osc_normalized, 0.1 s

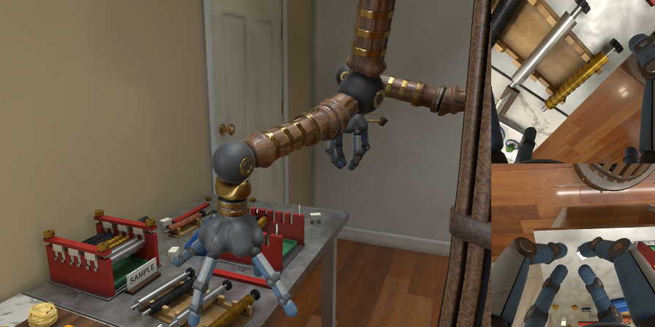R 464 -75 981, 0 -1 -100, 32 95 -1, 31, tips 0 -25 178, 26 0 179, 0 26 178, -26 0 179. L 214 547 849, 8 3 -100, 36 -93 0, 195, tips 0 109 179, 146 0 158, 0 -110 179, -146 0 158. Base. Camera -462 944 1309, 81 -54 -23, -56 -83 -3

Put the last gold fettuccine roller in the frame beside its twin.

[0.002, -0.001, -0.001, 0.000, 0.000, 0.000, 0.68, 0.000, 0.000, 0.000, 0.000, 0.000, 0.000, 0.000, 0.000, 0.000, 0.000, 0.000, 0.000, 0.000, 0.000, -0.005, 0.000, 0.000, 0.000, -1.00, 0.000, 0.000, 0.000, 0.000, 0.000, 0.000, 0.000, 0.000, 0.000, 0.000, 0.000, 0.000, 0.000, 0.000, 0.000]
